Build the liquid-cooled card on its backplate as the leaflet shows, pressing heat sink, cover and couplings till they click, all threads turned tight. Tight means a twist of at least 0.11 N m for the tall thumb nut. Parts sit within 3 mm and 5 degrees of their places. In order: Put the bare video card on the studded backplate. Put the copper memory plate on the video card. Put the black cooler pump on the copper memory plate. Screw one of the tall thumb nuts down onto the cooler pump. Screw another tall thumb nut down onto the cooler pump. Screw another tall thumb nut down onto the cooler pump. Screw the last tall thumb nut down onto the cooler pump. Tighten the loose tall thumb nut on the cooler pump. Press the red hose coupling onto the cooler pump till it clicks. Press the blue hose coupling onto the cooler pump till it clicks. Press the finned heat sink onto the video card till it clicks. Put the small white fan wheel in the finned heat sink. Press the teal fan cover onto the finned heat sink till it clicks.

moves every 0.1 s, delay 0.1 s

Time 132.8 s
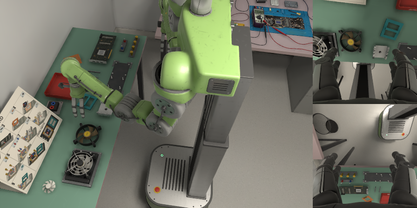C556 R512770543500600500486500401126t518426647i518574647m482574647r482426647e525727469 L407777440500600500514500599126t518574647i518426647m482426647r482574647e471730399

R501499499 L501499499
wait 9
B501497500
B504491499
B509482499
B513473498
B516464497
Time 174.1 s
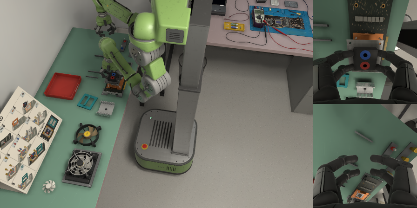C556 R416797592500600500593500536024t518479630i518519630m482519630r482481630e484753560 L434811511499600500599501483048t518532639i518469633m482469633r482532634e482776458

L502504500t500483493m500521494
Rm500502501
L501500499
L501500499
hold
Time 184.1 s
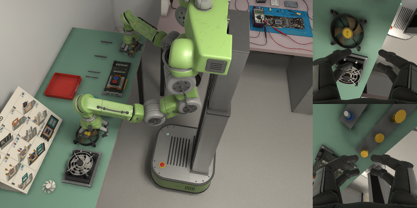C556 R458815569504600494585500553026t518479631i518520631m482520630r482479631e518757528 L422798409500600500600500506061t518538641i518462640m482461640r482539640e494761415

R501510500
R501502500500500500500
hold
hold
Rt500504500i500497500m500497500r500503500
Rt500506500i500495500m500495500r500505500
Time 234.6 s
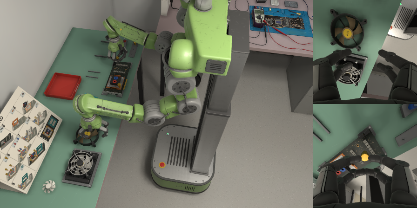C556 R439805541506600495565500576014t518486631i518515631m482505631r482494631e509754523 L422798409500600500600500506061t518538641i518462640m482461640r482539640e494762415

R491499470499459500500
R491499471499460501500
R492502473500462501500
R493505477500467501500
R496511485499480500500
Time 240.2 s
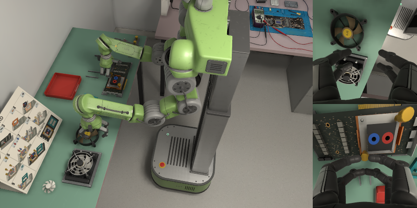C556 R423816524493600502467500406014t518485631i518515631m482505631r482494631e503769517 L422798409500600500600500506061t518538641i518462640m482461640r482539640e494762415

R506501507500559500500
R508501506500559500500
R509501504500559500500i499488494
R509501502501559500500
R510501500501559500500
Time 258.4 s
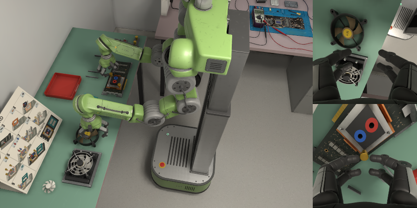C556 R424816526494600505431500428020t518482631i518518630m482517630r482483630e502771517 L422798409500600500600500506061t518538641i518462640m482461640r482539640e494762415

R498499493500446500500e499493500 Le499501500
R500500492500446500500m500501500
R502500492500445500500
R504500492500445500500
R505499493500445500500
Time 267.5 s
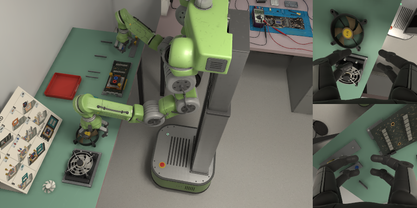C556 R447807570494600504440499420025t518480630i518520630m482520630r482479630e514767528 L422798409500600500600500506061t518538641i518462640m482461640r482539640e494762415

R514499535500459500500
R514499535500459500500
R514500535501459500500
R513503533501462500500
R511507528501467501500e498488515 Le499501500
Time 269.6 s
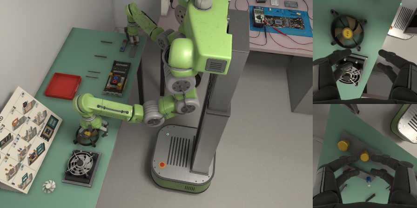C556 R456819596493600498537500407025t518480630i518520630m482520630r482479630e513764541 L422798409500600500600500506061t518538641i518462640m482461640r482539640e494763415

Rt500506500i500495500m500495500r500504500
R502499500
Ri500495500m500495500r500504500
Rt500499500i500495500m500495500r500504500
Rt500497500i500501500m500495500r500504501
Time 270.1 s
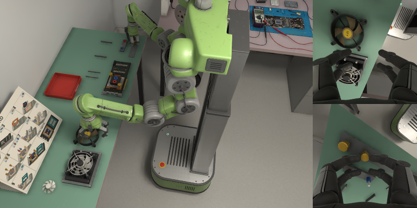C556 R456819596493600498537500407016t518485631i518516631m482515630r482483630e513764541 L422798409500600500600500506061t518538641i518462640m482461640r482539640e494763415

R501500499i500501500m500495500r500504501
Rm500495500r500505500
Rm500495500r500505500
Rm500495500r500505500
Rm500496500r500505500
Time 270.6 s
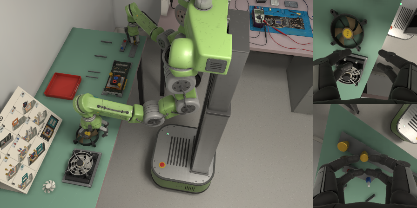C556 R456819596493600498537500407019t518482631i518516631m482507630r482490631e513764541 L422798409500600500600500506061t518538641i518462640m482461640r482539640e494763415

Rr500505500
Rt500505499i500495498m500497498r500504498
Rt500504500i500498500m500498499r500503499
Rt500507500i500495500r500503499
Rt500503499i500498499m500497498r500504498
Rt500504498i500494497m500494497r500507496
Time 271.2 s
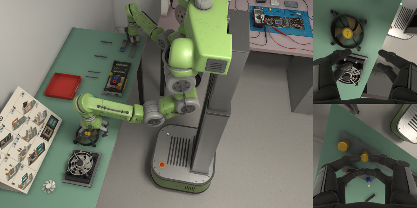C556 R456819596493600498537500407015t518485631i518515631m482506631r482493631e513764541 L422798409500600500600500506061t518538641i518462640m482461640r482539640e494763415

hold
Rt500504498i500493497m500493497
Rr500507497
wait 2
R501486499
R501472498500499500500
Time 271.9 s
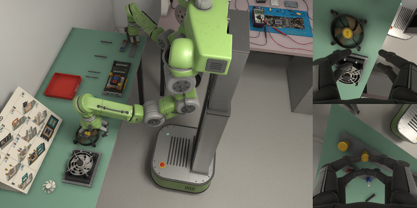C556 R456819596493600498537500407014t518485631i518515631m482505631r482494631e513764541 L422798409500600500600500506061t518538641i518462640m482461640r482539640e494763415

R498466490500491500500t500505497i500492496m500492495r500508495
R495469480500480500500
R491481470500471500500t500506496i500491495m500491494r500509494
R489493464499465500500
R488499462499462500500t501507496i500489494m500489493r500511493
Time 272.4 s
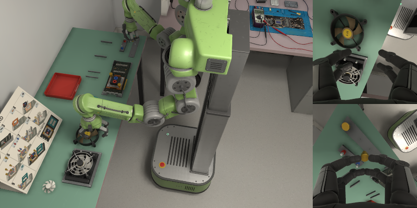C556 R453805586494600496566501425014t518485631i518515631m482505631r482494631e513759538 L422798409500600500600500506061t518538641i518462640m482461640r482539640e494763415

R488499462500461500500
R489499461500461500500t500508496i500488494r500512493
R489499461499462500500
R489499462499462500500
R489499462500462500500
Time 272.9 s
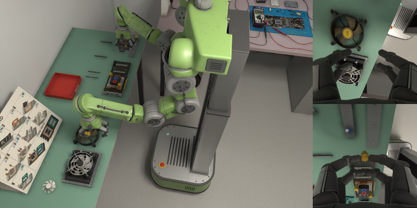C556 R447805566498600493598500482014t518486631i518515631m482505630r482494631e512756530 L422798409500600500600500506061t518538641i518462640m482461640r482539640e494763415

R488500462500462500500
R488499462499461500500
R489499462499461500500
R489499461499462501500
R488499461499462501500
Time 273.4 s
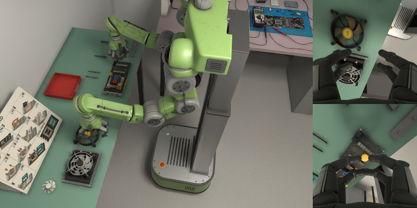C556 R440805543505600494580500560014t518486631i518515631m482505630r482494631e510753524 L422798409500600500600500506061t518538641i518462640m482461640r482539640e494763415

R489499462500462500500
R489499462500462500500
R489500462499462500500
R488499462499462501500
R489499462499463501500
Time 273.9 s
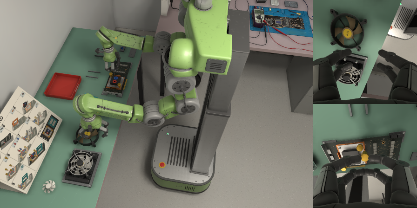C556 R433805522508600499520500598014t518486631i518515631m482505630r482494631e506750517 L422798409500600500600500506061t518538641i518462640m482461640r482539640e494763415

R490501464500464500500
R491505468500468500500
R495510480499480501500
R499514492499492501500
R500511499
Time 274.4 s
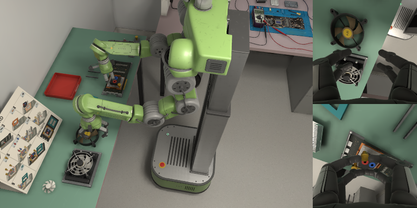C556 R428808506507600503466500594014t518486631i518515631m482505630r482494631e501748511 L422798409500600500600500506061t518538641i518462640m482461640r482539640e494763415

R501505501
R501501501
R501501500500500500500
R501500500
hold
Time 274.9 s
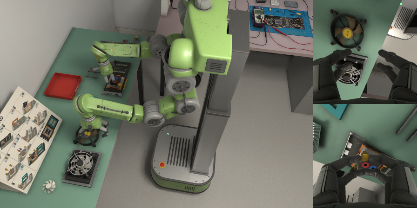C556 R428811506507600502466500594014t518486631i518515631m482505630r482494631e501749511 L422798409500600500600500506061t518538641i518462640m482461640r482539640e494763415

hold
hold
hold
R501500501
hold
R501499501
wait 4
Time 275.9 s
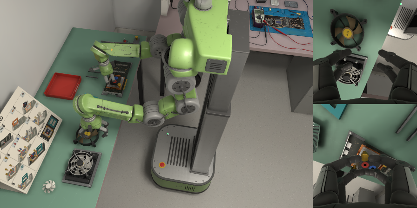C556 R428811506507600502466500594014t518486631i518515631m482505630r482494631e501750511 L422798409500600500600500506061t518538641i518462640m482461640r482539640e494763415

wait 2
R500500499
R499500499500499500500
hold
R501500500
R501502500
R501504500
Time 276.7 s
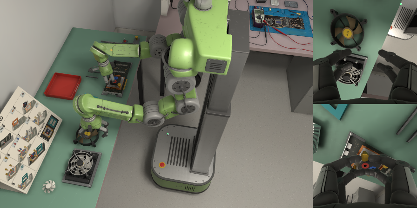C556 R428812506507600503465500594014t518486631i518515631m482505630r482494631e500750511 L422798409500600500600500506061t518538641i518462640m482461640r482539640e494763415

R501504500
R502505500
R503505500
R502504500
R501504500
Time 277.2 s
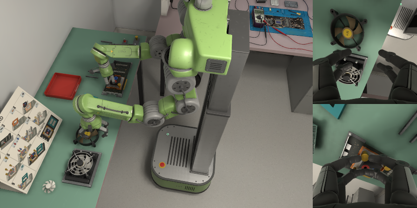C556 R428814506507600503465500594014t518486631i518515631m482505630r482494631e501751511 L422798409500600500600500506061t518538641i518462640m482461640r482539640e494763415

R501503500
R501499500
hold
hold
hold
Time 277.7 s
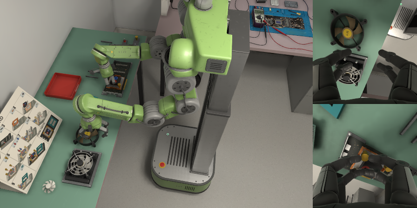C556 R428815506507600503465500594014t518486631i518515631m482505630r482494631e501751511 L422798409500600500600500506061t518538641i518462640m482461640r482539640e494763415

hold
hold
R502500499500510500500
R503501498500522500500
R503502496500537500500
R502502493500551500500
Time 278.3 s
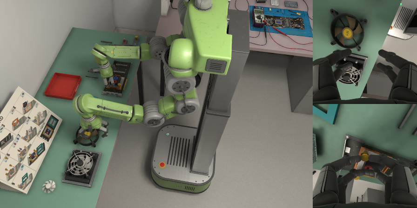C556 R428815505507600501488500599014t518486631i518515631m482505630r482494631e501752511 L422798409500600500600500506061t518538641i518462640m482461640r482539640e494763415

R500502492500558500500
R498501492499559500500
R497501493499559500500
R495501494499558500500
R494501495499558500500
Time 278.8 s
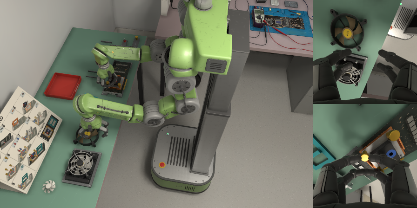C556 R426815501503600494582501557014t518486631i518515631m482505630r482494631e501758511 L422798409500600500600500506061t518538641i518462640m482461640r482539640e494763415

R493501497499559500500
R492501499499559499500
R492501501500559499500
R493501502500558500500
R493501504500558501500
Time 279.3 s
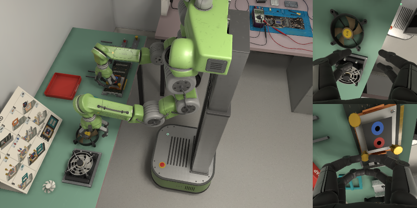C556 R422815501496600494588500452014t518486631i518515631m482505630r482494631e500762511 L422798409500600500600500506061t518538641i518462640m482461640r482539640e494763415

R494501506499559500500
R496501507499559500500
R497501508500558500500
R499501508500559500500
R501501509500559501500
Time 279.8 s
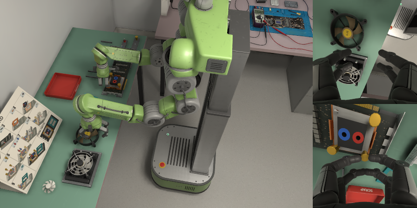C556 R420815505493600500497500400014t518486631i518515631m482505630r482494631e500766511 L422798409500600500600500506061t518538641i518462640m482461640r482539640e494763415

R503501509500559501500
R505501508500559500500
R506501507500559500500
R507501505500558500500i499487493m500489493
R508501504500559500500
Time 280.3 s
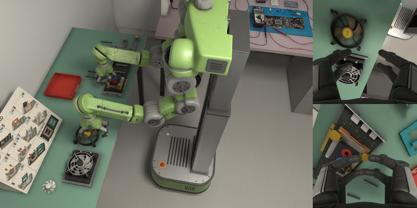C556 R422816508496600506414499449014t518486631i518515631m482505630r482494631e500768511 L422798409500600500600500506061t518538641i518462640m482461640r482539640e494763415

R509501502500559500500
R509501501500556500500
R507501500500542499500
R505501500500526499500
R503501501501512500500
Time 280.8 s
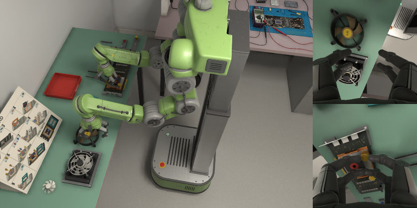C556 R426816508503600506413500549014t518485631i518515631m482505630r482494631e499769511 L422798409500600500600500506061t518538641i518462640m482461640r482539640e494763415

R502501502501504500500
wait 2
R501499501500500500500i499488494
hold
Ri499488493
hold
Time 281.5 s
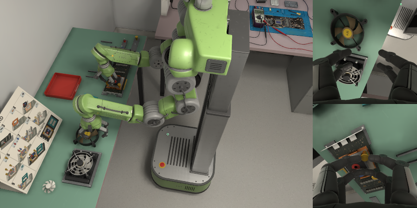C556 R426815508504600506416500555014t518485631i518515631m482505630r482494631e499769511 L422798409500600500600500506061t518538641i518462640m482461640r482539640e494763415

R501499500
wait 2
Rm500490493r500511493
R501499501t500505497i500491495m500493495r500507495
R501500502500498500500t500502499i500497499m500499499r500501499
R501501503500491500500t500499500i500501500m500503500r500497500
R498501504500472500500t500498500i500502500m500504500r500496500
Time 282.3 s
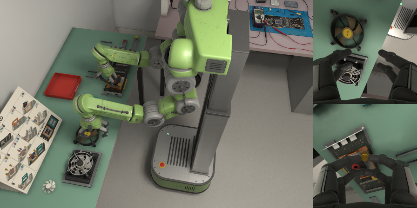C556 R426815508504600506416500554014t518485631i518515631m482506630r482494631e499769511 L422798409500600500600500506061t518538641i518462640m482461640r482539640e494763415

R495501504500454500500t500497500i500503500m500504500r500496500
R493501502500447500500t500497500i500503500m500503500
R492500500500445500500t500495500i500506500m500507500r500493500
R493499498500445501500t500498500i500504500m500509500r500491500
R494499496500445501500t500501500i500501500r500493500
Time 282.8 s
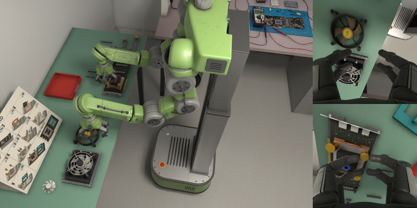C556 R423816509498600507403500476022t518481631i518519631m482511630r482489631e499769511 L422798409500600500600500506061t518538641i518462640m482461640r482539640e494763415

R495499495500445500500i500498500
R496499494500445500500i500497499m500501500
R497499493500445501500
R499499492500445501500i500498500m500499500r500501500
R501500492500446500500
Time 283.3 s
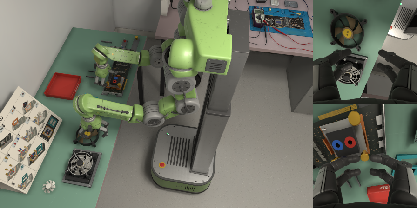C556 R419816506492600502472500404021t518482631i518519630m482518631r482482631e500767511 L422798409500600500600500506061t518538641i518462640m482461640r482539640e494763415

R502499492500446500500
R504499493500445501500
R506499493500445501500
R507499494501445500500
R508499496501445500500
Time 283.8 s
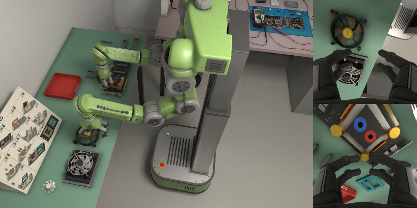C556 R421816501494600494569500428019t518482631i518517631m482517630r482483631e500765511 L422798409500600500600500506061t518538641i518462640m482461640r482539640e494763415

R509500498500445500500
R509500499500445500500
R509499501500445500500
R510500503500445500500
R509499504500445500500
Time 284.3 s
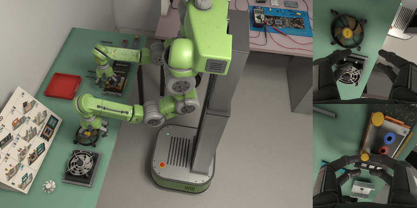C556 R424816500501600493599500513019t518482631i518517631m482517630r482483631e501762511 L422798409500600500600500506061t518538641i518462640m482461640r482539640e494763415

R507499505500445500500
R506499507500445500500e499487500 Le499501500
R505500508500446500500
R503500508500445500500
R501500508500448500500
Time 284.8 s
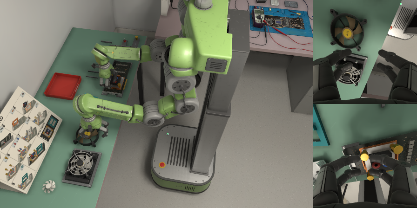C556 R428816503507600498528500596019t518482631i518517631m482517630r482483631e501756511 L422798409500600500600500506061t518538641i518462640m482461640r482539640e494763415

R500499506500462501500
R501499504500477501500
R501499502500490500500
hold
R500499500500500500500
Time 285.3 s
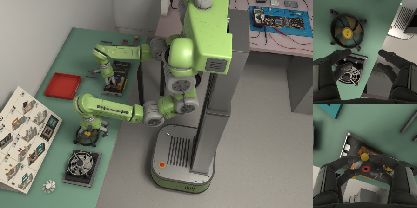C556 R429816506507600502468500595019t518482631i518517631m482517630r482483631e501754511 L422798409500600500600500506061t518538641i518462640m482461640r482539640e494763415

hold
Rt501503500i500496500m500497500r500504500
Rt501505500i500495500m500495500r500505500
R501500501i500495500r500505500
R501500500500501500500t500499499i500500499m500495500r500506499
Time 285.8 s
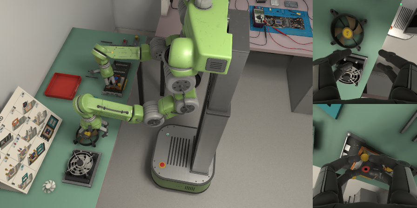C556 R428816506507600502468500595016t519484631i518516631m482515630r482485631e501754511 L422798409500600500600500506061t518538641i518462640m482461640r482539640e494763415

R501501500500503500500i500500499m500495500r500506500
R501501500500506500500m500495500r500505500
R501500499500510500500m500495500r500505500
R502499497500519500500m500495500r500504500
R502499495500530500500t500502500i500498499m500499499r500502499
